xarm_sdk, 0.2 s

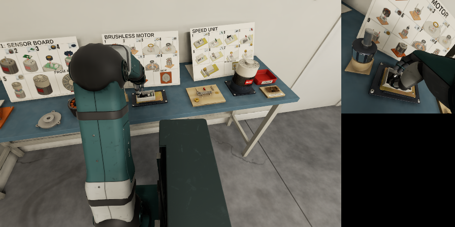R 80 -593 63, 11 -1 -99, -15 -99 -1, 30, tips 15 24 124, 24 69 125, 6 69 125. Base. Head -92 48. Camera -63 94 641, -2 -67 -74, -100 4 0
arm.set_servo_cartesian([80.3, -592.7, 62.8, -179.6, -6.5, -8.7])
arm.set_gripper_position(268)
arm.move_thumb(15.2, 23.7, 124.2)
arm.move_index(24.1, 68.7, 125.0)
arm.move_middle(6.1, 69.1, 125.4)
base.move(0.0, 0.0, 0.0)
head.move(-92.1, 47.9)

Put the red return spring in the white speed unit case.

arm.set_servo_cartesian([79.5, -586.4, 90.5, -179.6, -6.6, -8.7])
arm.set_gripper_position(271)
arm.move_thumb(15.3, 24.1, 124.3)
arm.move_index(24.0, 68.5, 125.1)
arm.move_middle(6.0, 69.2, 125.4)
head.move(-92.0, 48.0)
